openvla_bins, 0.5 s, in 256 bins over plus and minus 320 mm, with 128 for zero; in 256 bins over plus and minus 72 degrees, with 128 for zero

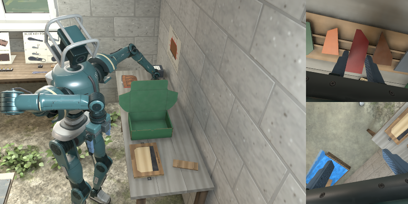R -229 168 1129, -6 80 59, 44 -51 74, 110. L 7 -53 2154, -7 80 60, 16 60 -78, 38. Base. Camera 2064, 6 -80 -59

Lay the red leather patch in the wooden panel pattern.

128 128 128 128 128 128 255 129 111 112 129 139 136 76 128 128 128
